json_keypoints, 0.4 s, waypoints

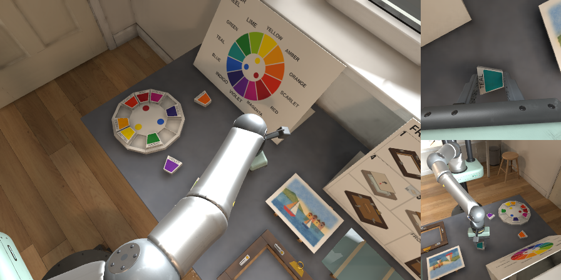R 750 -64 31, 19 -8 -98, -35 -94 0, 43. Camera 457 -178 771, 29 30 -91, 76 -65 3
{"arm": {"points": [727.1, -55.1, 148.1, 761.4, -35.1, 30.6, 739.5, -93.7, 30.9]}}

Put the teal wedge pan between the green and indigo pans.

{"arm": {"points": [721.9, -39.5, 181.0, 757.9, -30.8, 63.8, 729.2, -74.8, 63.6]}}
